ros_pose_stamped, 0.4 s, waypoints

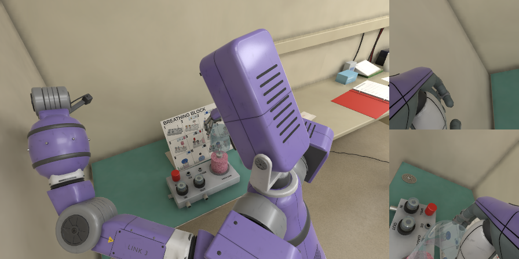R 337 -326 298, -1 0 -100, 82 57 0, 93, tips 14 -10 124, 24 99 126, 6 96 125, -10 43 56. L 598 176 485, 0 0 -100, -100 1 0, 12, tips 17 -28 106, 17 -66 108, 6 -43 74, -10 -41 66. Base. Camera -41 357 910, 48 -63 -61, -82 -56 -7
right_pose: {position: {x: 0.3369, y: -0.3262, z: 0.2978}, orientation: {x: -0.462, y: -0.887, z: 0.000, w: 0.003}}
right_gripper: {position: 0.0928}
right_thumb: {thumb_x: 0.0144, thumb_y: -0.0099, thumb_z: 0.1236}
right_index: {index_x: 0.0236, index_y: 0.0994, index_z: 0.1263}
right_middle: {middle_x: 0.0058, middle_y: 0.0963, middle_z: 0.1253}
right_ring: {ring_x: -0.0101, ring_y: 0.0433, ring_z: 0.0558}
left_pose: {position: {x: 0.5985, y: 0.1755, z: 0.4847}, orientation: {x: 0.705, y: -0.710, z: 0.003, w: 0.000}}
left_gripper: {position: 0.0123}
left_thumb: {thumb_x: 0.0174, thumb_y: -0.0275, thumb_z: 0.1061}
left_index: {index_x: 0.0172, index_y: -0.0665, index_z: 0.1082}
left_middle: {middle_x: 0.0064, middle_y: -0.0432, middle_z: 0.0741}
left_ring: {ring_x: -0.0100, ring_y: -0.0405, ring_z: 0.0656}
base: {forward: 0.0000, left: 0.0000, turn_left: 0.000}

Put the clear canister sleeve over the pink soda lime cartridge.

right_pose: {position: {x: 0.3372, y: -0.3223, z: 0.2049}, orientation: {x: -0.462, y: -0.887, z: -0.010, w: 0.012}}
right_gripper: {position: 0.0775}
right_thumb: {thumb_x: 0.0154, thumb_y: 0.0051, thumb_z: 0.1266}
right_index: {index_x: 0.0236, index_y: 0.0944, index_z: 0.1278}
right_middle: {middle_x: 0.0062, middle_y: 0.0868, middle_z: 0.1249}
right_ring: {ring_x: -0.0101, ring_y: 0.0434, ring_z: 0.0558}
left_pose: {position: {x: 0.5983, y: 0.1754, z: 0.4849}, orientation: {x: 0.705, y: -0.710, z: 0.003, w: 0.000}}
left_thumb: {thumb_x: 0.0171, thumb_y: -0.0270, thumb_z: 0.1065}
left_index: {index_x: 0.0177, index_y: -0.0658, index_z: 0.1081}
left_middle: {middle_x: 0.0064, middle_y: -0.0433, middle_z: 0.0743}
left_ring: {ring_x: -0.0100, ring_y: -0.0404, ring_z: 0.0651}
base: {forward: 0.0001, left: -0.0002, turn_left: 0.000}
